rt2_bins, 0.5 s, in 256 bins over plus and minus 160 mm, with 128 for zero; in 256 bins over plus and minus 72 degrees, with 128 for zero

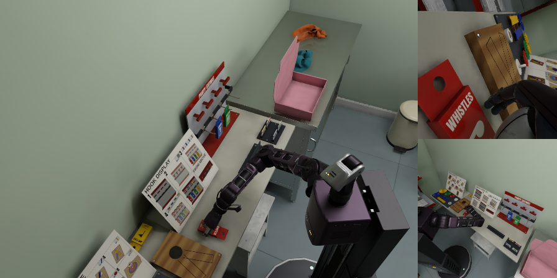R 510 -166 27, 38 -18 -91, 44 90 0, 72, tips 13 -3 105, 20 81 106, 5 82 105, -8 34 55, -18 33 50. Base. Camera 445 608 1527, 2 -66 -75, -100 4 -6

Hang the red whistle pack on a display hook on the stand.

0 129 128 120 128 128 128 34 128 130 128 128 126 128 128 126 128 128 128 128 128 128 128 128 128 128
